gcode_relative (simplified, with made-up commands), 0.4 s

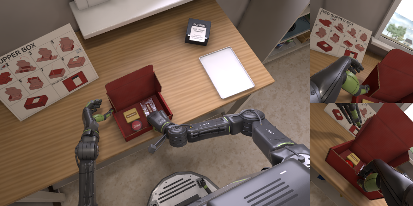R 442 29 838, 15 3 -99, 97 20 15, 0, tips 15 40 123, 21 53 125, 5 51 124, -12 49 121, -28 51 109. L 572 192 941, 39 -77 -51, -89 -46 0, 47, tips 15 -13 125, 21 -75 125, 4 -76 125, -12 -76 121, -28 -78 109. Base. Camera 148 166 1885, 34 -17 -92, -42 -91 1

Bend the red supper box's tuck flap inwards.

T1 G91 G1 X0.0 Y0.0 Z0.0 A-0.1 B0.0 C-0.1 S0.0
T2 G91 G1 X-16.5 Y39.4 Z0.7 A-0.1 B-0.1 C-2.2 S41.8
T2 M100 (thumb) 0.5 -3.8 0.0
